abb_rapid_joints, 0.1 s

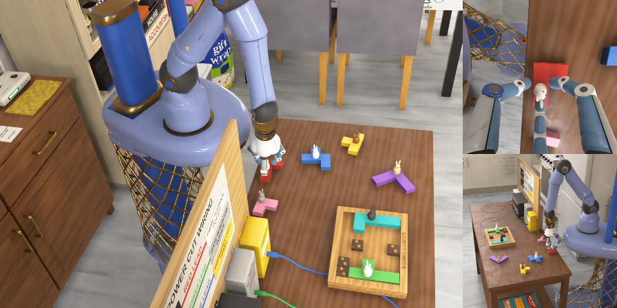R joints -14 31 -5 143 37 17 -28, 298 68 34, -14 11 -98, 99 1 -14, 34, tips 0 -25 146, 22 13 146, -21 12 146. Torso joints 568. Base. Camera 1017 -794 1122, -52 52 -68, 77 63 -11
MoveAbsJ [-13.6,30.9,-5.3,142.9,37.3,16.5,-27.7], vmax, fine, tool0;
g_MoveTo 34.1;
Set_thumb [0.0,-25.2,146.3];
Set_index [22.4,12.5,146.3];
Set_middle [-20.9,12.4,146.0];
Set_torso [568.2];
Set_base [0.0,0.0,0.0];

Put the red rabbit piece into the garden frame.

MoveAbsJ [-13.3,31.1,-5.0,142.9,37.5,16.3,-28.0], vmax, fine, tool0;
g_MoveTo 32.0;
Set_thumb [0.0,-23.2,146.3];
Set_index [20.4,11.5,146.3];
Set_middle [-19.8,12.0,146.8];
